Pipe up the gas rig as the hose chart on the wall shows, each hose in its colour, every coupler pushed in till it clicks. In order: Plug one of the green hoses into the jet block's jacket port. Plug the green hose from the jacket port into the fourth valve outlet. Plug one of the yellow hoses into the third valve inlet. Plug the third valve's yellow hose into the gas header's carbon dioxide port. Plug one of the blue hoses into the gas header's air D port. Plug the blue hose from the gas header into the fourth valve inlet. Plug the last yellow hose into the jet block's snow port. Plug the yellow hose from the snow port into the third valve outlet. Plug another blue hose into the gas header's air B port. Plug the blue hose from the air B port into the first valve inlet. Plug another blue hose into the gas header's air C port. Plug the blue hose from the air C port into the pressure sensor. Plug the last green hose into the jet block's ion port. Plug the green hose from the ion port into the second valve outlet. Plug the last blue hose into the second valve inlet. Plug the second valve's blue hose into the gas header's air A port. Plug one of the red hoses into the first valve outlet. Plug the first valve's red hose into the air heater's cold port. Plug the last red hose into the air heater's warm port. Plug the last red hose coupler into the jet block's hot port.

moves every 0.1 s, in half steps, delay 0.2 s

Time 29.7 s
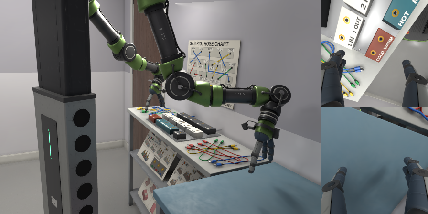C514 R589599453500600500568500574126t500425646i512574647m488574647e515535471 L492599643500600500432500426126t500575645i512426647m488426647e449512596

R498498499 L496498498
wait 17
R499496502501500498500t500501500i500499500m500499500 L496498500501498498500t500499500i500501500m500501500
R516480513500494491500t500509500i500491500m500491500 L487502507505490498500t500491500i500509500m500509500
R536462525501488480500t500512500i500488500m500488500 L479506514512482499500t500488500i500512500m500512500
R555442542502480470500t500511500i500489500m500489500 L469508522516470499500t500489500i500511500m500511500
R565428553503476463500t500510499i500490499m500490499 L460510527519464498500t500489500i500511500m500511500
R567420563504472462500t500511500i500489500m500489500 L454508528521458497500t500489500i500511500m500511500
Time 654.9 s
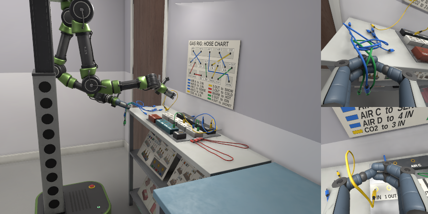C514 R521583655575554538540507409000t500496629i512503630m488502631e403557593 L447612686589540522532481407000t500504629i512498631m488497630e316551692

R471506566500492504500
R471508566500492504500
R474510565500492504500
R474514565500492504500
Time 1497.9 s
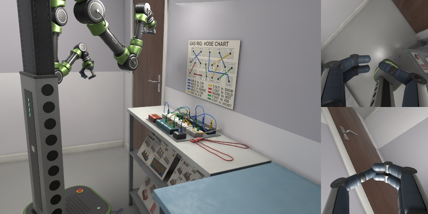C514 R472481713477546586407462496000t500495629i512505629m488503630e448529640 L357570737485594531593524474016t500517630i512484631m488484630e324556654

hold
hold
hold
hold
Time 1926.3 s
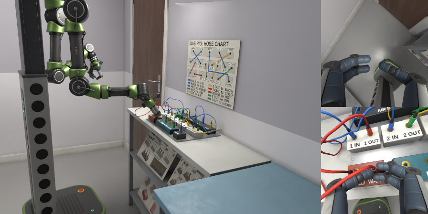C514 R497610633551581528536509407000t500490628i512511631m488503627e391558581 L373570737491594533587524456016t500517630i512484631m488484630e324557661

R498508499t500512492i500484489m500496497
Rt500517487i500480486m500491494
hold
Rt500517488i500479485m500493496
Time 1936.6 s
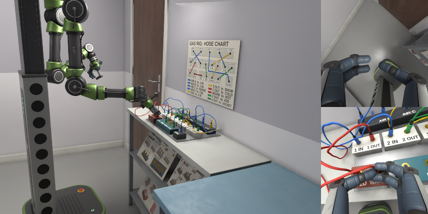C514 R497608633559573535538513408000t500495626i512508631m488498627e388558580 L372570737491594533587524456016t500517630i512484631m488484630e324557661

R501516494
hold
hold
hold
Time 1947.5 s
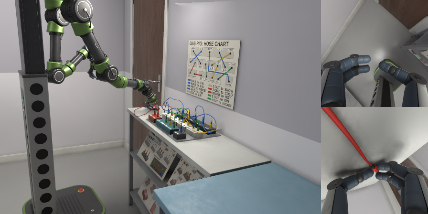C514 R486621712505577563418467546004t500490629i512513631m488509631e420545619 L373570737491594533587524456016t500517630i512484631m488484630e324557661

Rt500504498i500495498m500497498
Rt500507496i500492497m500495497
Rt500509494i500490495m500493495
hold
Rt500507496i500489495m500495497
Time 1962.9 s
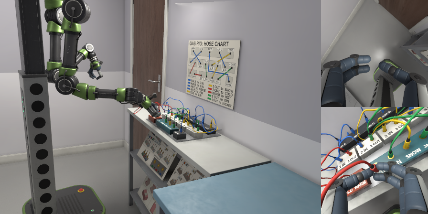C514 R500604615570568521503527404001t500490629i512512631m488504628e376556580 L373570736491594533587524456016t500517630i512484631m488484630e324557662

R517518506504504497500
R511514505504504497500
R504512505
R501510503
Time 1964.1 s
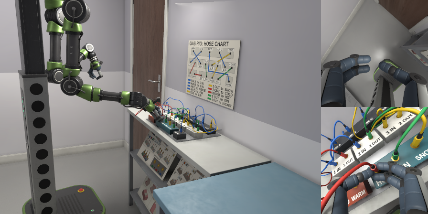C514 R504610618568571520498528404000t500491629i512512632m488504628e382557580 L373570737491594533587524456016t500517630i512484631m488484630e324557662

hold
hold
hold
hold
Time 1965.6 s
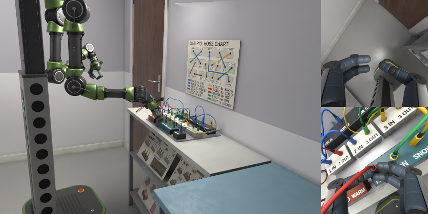C514 R504610617556582515495522403000t500491628i512512632m488504628e387558580 L373570737491594533587524456016t500517630i512484631m488484630e324557662

R498502504t500506496i500491495m500498499
R501502503t500507496m500497499
R502500501t500508495i500490494m500497498
R500500500t500508495i500489494m500497498
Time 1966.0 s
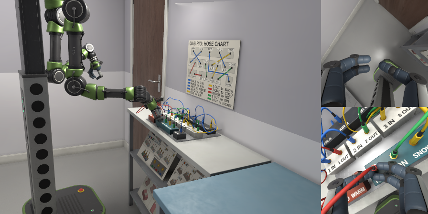C514 R503611617555582515494522403000t500491628i512512632m488503628e387558580 L373570736491594533587524456016t500517630i512484631m488484630e324557662

R498500499
Ri500488494
hold
hold
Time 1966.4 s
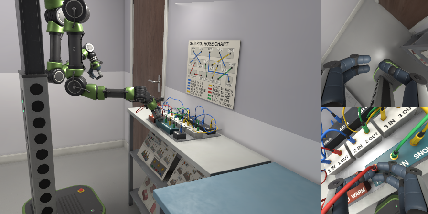C514 R504611617555582515494522403000t500492627i512513632m488501627e387558580 L373570736491594533587524456016t500517630i512484631m488484630e324557661

R498502499t500513491i500484490m500494496
R498504499t500518486i500479487m500489493
Rt500518485
Ri500478486
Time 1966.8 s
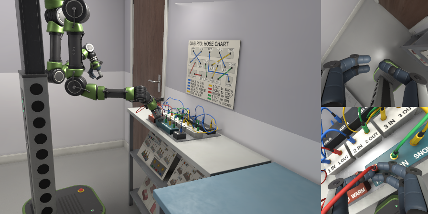C514 R504611617555582515495522403000t500493627i512513632m488500626e387558580 L373570736491594533587524456016t500517630i512484631m488484630e324557662

hold
Rt500518486
hold
hold
R498506499
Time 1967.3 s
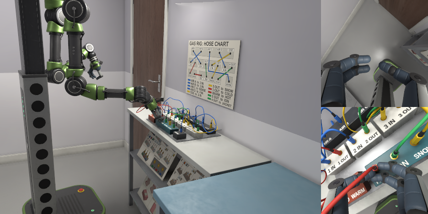C514 R504611617556582515495522403000t500493626i512513632m488498626e387558580 L373570737491594533587524456016t500517630i512484631m488484630e324557661

R498508499
R498510499
hold
hold
hold
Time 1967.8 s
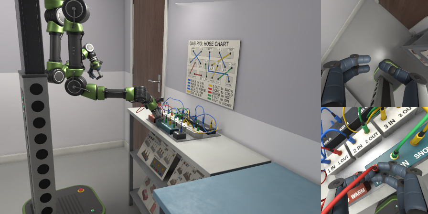C514 R504611617556582515495522403000t500493626i512513632m488498626e387558580 L373570737491594533587524456016t500517630i512484631m488484630e324557661

R498510499
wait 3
R496510498
R495510497
hold
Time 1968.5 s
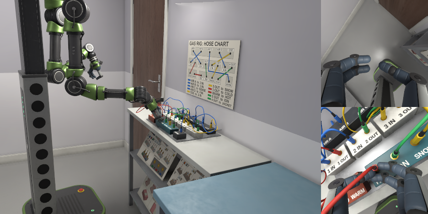C514 R504611617556582515495522403000t500493626i512513632m488498626e387558580 L373570736491594533587524456016t500517630i512484631m488484630e324557661

R497510496
R501510498
R500510500
R499510502
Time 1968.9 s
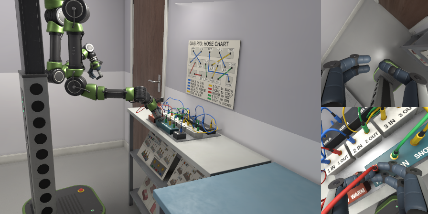C514 R504611617556582515495522403000t500493626i512513632m488498626e387558580 L373570737491594533587524456016t500517630i512484631m488484630e324557661

R495510502
hold
R495510497
hold
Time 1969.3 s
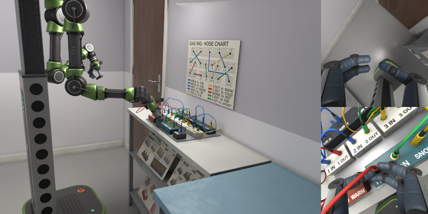C514 R504611617556582515495522403000t500493626i512513632m488498626e387558580 L373570736491594533587524456016t500517630i512484631m488484630e324557661

hold
hold
hold
R494510499
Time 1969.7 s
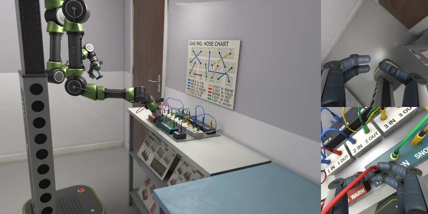C514 R504611617556582515495522403000t500493626i512513632m488498626e387558580 L373570737491594533587524456016t500517630i512484631m488484630e324557662

R493510496
R496510495
R498510495
R501510498
R502508501
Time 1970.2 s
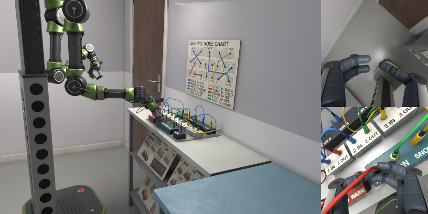C514 R504611617556582515495522403000t500493626i512513632m488498626e387558580 L373570737491594533587524456016t500517630i512484631m488484630e324557662

R498508504
R495508502
hold
R495508497
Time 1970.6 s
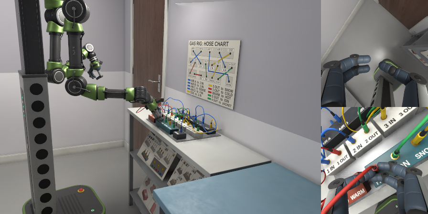C514 R504612618556582515495522403000t500493626i512513632m488498626e387558580 L373570737491594533587524456016t500517630i512484631m488484630e324557662

hold
hold
hold
hold
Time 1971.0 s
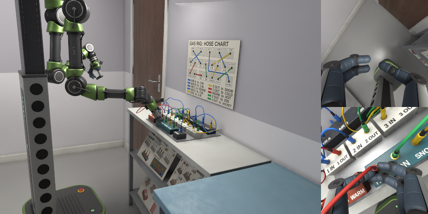C514 R504612618556582515495522402000t500493626i512513632m488498626e387558580 L373570736491594533587524456016t500517630i512484631m488484630e324557662

hold
R495504497t500516487i500479487m500494495
R496500495t500508494i500487492m500503500
R496498495t500496501i500498497m500513504
Rt500490503i500502499m500517505
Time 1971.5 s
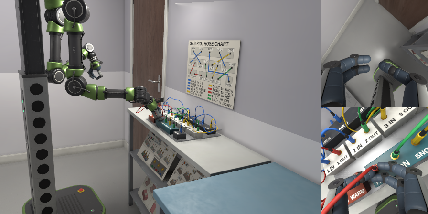C514 R504612617556582515495522402000t500493626i512513632m488498626e387558580 L373570737491594533587524456016t500517630i512484631m488484630e324557662

Rt500490504i500503499m500518505
R496498495t500491503m500516504
R491498495501500498500t500497501m500513503
R486498493502500496500m500511503
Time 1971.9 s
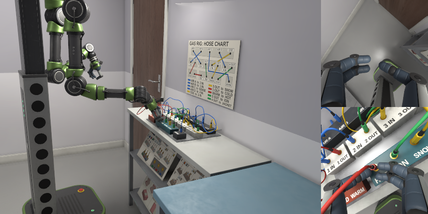C514 R503611617555582515495521402013t500483630i512515631m488513629e387558580 L373570737491594533587524456016t500517630i512484631m488484630e324557661

R482494491504500493500
R480488490503500490500t500501500
R482480491504500488500m500504503
R488476494505500487500
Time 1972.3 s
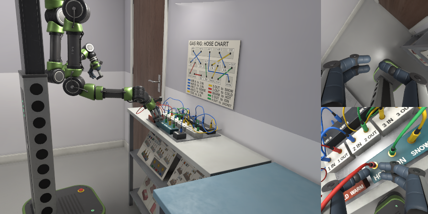C514 R501610616557580516495523403019t500482630i512516631m488521631e383557580 L373570737491594533587524456016t500517630i512484631m488484630e324557662

R495478497505500489500m500495499
R498484499505500491500m500493498
hold
hold
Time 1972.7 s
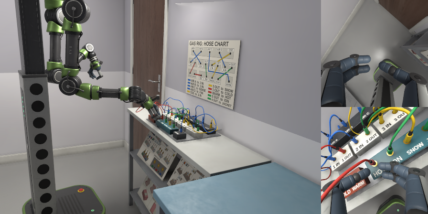C514 R500607616562577517497525403018t500483630i512516631m488521632e380557579 L373570736491594533587524456016t500517630i512484631m488484630e324557662

hold
hold
hold
hold
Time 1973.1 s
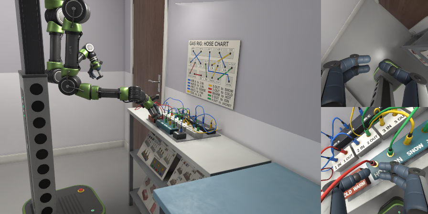C514 R500606616563576518497526403016t500483630i512516631m488516631e379557579 L373570736491594533587524456016t500517630i512484631m488484630e324557662

R514500507500500496500t500501500i500499500m500499500
R529502515501500494500
R529502515501500494500
R518502509
hold
R500498500501500498500
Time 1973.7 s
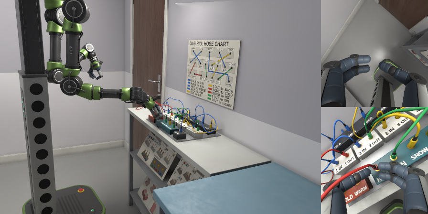C514 R503607617565574518498526403014t500484630i512515631m488515631e382557580 L373570736491594533587524456016t500517630i512484631m488484630e324557662

R498498499
hold
hold
hold
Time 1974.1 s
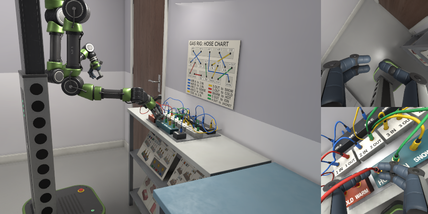C514 R504607618565573518498526404014t500484630i512515631m488515631e383557580 L373570736491594533587524456016t500517630i512484631m488484630e324557661

hold
Rt500506500i500495500m500495500
hold
Ri500495500m500495500
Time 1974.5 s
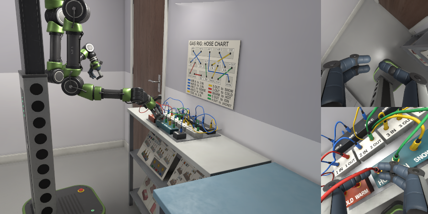C514 R504607618566573518498526404014t500484630i512515631m488515631e383557580 L373570737491594533587524456016t500517630i512484631m488484630e324557662

Rt500506500i500495500m500495500
Rt500506500i500495500m500495500
Ri500495500m500495500
Rt500500499i500500499m500495499
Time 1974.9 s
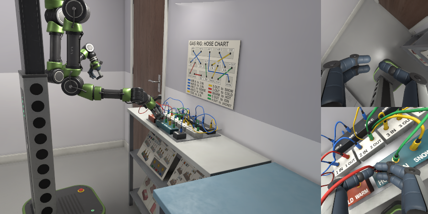C514 R504607618566573518498526404001t500491630i512509631m488509631e383557580 L373570737491594533587524456016t500517630i512484631m488484630e324557662

Rm500495500
Rm500495500
Rt500504498i500497498m500499499
Rt500512492i500491495m500494495
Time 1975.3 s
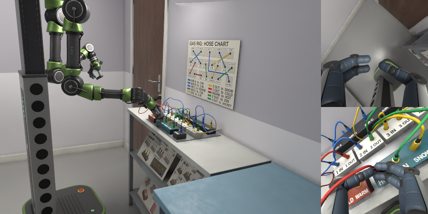C514 R504607618566573518498526404000t500491630i512509631m488504631e383557580 L373570737491594533587524456016t500517630i512484631m488484630e324557662

Rt500518486i500486491m500490491
Rt500518485i500483490m500488491
Rt500515488i500485491m500492494
Rt500514490i500486493m500494496
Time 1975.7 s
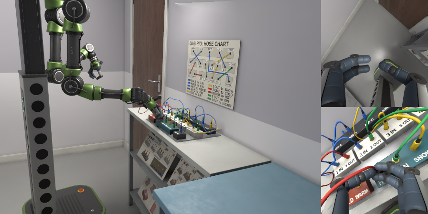C514 R504607618565573519498526404000t500495628i512509630m488500627e383557580 L373570737491594533587524456016t500517630i512484631m488484630e324557662

Rt500515488i500485491m500493495
R499500497t500517486i500483490m500491494
R500504496
R500508496
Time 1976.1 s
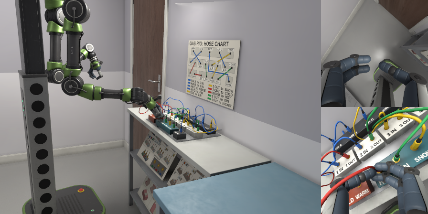C514 R504607618566573519498527404000t500495628i512509630m488499627e383557580 L373570737491594533587524456016t500517630i512484631m488484630e324557661

R498512495
R498514495
hold
hold
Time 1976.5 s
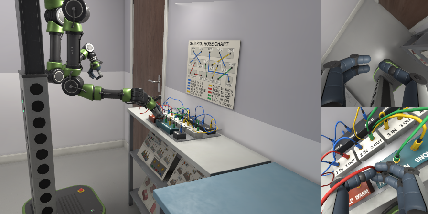C514 R504607618566573519498527404000t500495628i512509630m488499627e383557580 L373570737491594533587524456016t500517630i512484631m488484630e324557661

hold
R499514493
R500518491
R497518492
R496516491
